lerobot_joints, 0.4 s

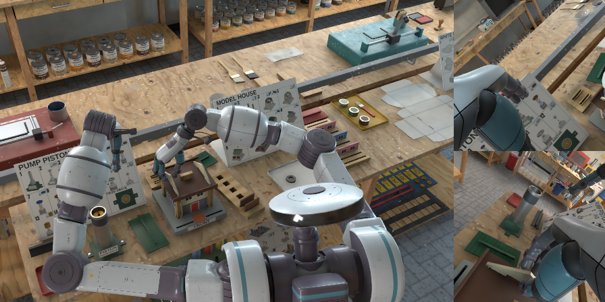R joints 129 -2 -81 74 114 -68 -35, 642 358 190, -2 2 -100, -32 95 3, 14, tips 21 41 153, 34 75 155, 9 75 155. L joints 103 79 -34 104 81 -91 20, 661 541 304, 0 0 -100, -100 0 0, 119, tips 22 14 152, 30 -130 154, 6 -130 154. Torso joints 334. Camera -663 388 1449, 74 -14 -66, -16 -99 3
{"right_j1.pos": 128.9, "right_j2.pos": -1.6, "right_j3.pos": -80.6, "right_j4.pos": 73.9, "right_j5.pos": 114.2, "right_j6.pos": -67.9, "right_j7.pos": -34.6, "right_grip.pos": 12, "right_thumb_x.pos": 21.3, "right_thumb_y.pos": 40.8, "right_thumb_z.pos": 153.0, "right_index_x.pos": 34.0, "right_index_y.pos": 75.5, "right_index_z.pos": 154.7, "right_middle_x.pos": 9.4, "right_middle_y.pos": 75.5, "right_middle_z.pos": 154.7, "left_j1.pos": 102.7, "left_j2.pos": 78.8, "left_j3.pos": -33.8, "left_j4.pos": 103.6, "left_j5.pos": 80.5, "left_j6.pos": -91.1, "left_j7.pos": 19.6, "left_grip.pos": 100, "left_thumb_x.pos": 21.5, "left_thumb_y.pos": 13.7, "left_thumb_z.pos": 151.9, "left_index_x.pos": 29.9, "left_index_y.pos": -129.7, "left_index_z.pos": 153.6, "left_middle_x.pos": 5.8, "left_middle_y.pos": -130.2, "left_middle_z.pos": 154.5, "t1.pos": 334.3}

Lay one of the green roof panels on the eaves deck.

{"right_j1.pos": 131.4, "right_j2.pos": -1.5, "right_j3.pos": -81.0, "right_j4.pos": 72.6, "right_j5.pos": 116.5, "right_j6.pos": -68.1, "right_j7.pos": -34.1, "right_grip.pos": 14, "right_thumb_x.pos": 21.2, "right_thumb_y.pos": 39.4, "right_thumb_z.pos": 153.0, "right_index_x.pos": 34.0, "right_index_y.pos": 77.0, "right_index_z.pos": 154.7, "right_middle_x.pos": 9.4, "right_middle_y.pos": 76.4, "right_middle_z.pos": 154.7, "left_j1.pos": 101.9, "left_j2.pos": 79.2, "left_j3.pos": -33.9, "left_j4.pos": 104.0, "left_j5.pos": 80.6, "left_j6.pos": -90.4, "left_j7.pos": 19.8, "left_grip.pos": 100, "left_thumb_x.pos": 21.5, "left_thumb_y.pos": 13.7, "left_thumb_z.pos": 151.9, "left_index_x.pos": 29.9, "left_index_y.pos": -129.7, "left_index_z.pos": 153.6, "left_middle_x.pos": 5.8, "left_middle_y.pos": -130.2, "left_middle_z.pos": 154.5, "t1.pos": 339.9}
